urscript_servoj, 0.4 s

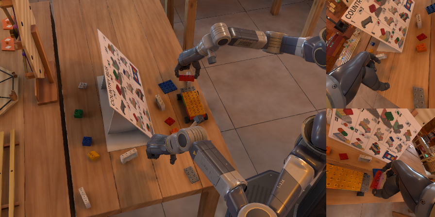R joints 38 61 -65 92 45 -78 22, 575 -142 111, 0 0 -100, 95 30 0, 39, tips 16 10 124, 15 82 125, 6 45 62, -10 43 56, -22 42 51. L joints 65 89 -95 103 67 -53 36, 523 258 112, 0 0 -100, -98 18 0, 48, tips 15 -3 124, 15 -90 125, 6 -43 74, -10 -40 66, -21 -39 59. Torso joints 486. Base. Camera 272 844 1129, 25 -59 -77, -92 -38 0
servoj([0.6630, 1.0696, -1.1371, 1.5997, 0.7894, -1.3585, 0.3825]) # right
rq_move(153) # right
set_thumb([0.016, 0.010, 0.124]) # right
set_index([0.015, 0.082, 0.125]) # right
set_middle([0.006, 0.045, 0.062]) # right
set_ring([-0.010, 0.043, 0.056]) # right
set_little([-0.022, 0.042, 0.051]) # right
servoj([1.1418, 1.5618, -1.6627, 1.8006, 1.1764, -0.9242, 0.6208]) # left
rq_move(127) # left
set_thumb([0.015, -0.003, 0.124]) # left
set_index([0.015, -0.090, 0.125]) # left
set_middle([0.006, -0.043, 0.074]) # left
set_ring([-0.010, -0.040, 0.066]) # left
set_little([-0.021, -0.039, 0.059]) # left
set_torso([0.486])
set_base([0.000, 0.000, 0.0000])

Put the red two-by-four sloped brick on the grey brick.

servoj([0.6918, 1.0515, -1.1707, 1.5940, 0.9354, -1.2841, 0.1262]) # right
rq_move(193) # right
set_thumb([0.016, 0.038, 0.119]) # right
set_index([0.018, 0.056, 0.120]) # right
set_ring([-0.011, 0.042, 0.056]) # right
set_little([-0.021, 0.041, 0.052]) # right
servoj([1.1416, 1.5647, -1.6600, 1.8009, 1.1798, -0.9263, 0.6201]) # left
rq_move(125) # left
set_middle([0.006, -0.043, 0.073]) # left
set_ring([-0.010, -0.040, 0.065]) # left
set_little([-0.020, -0.039, 0.059]) # left
set_torso([0.485])
set_base([0.000, 0.000, 0.0001])
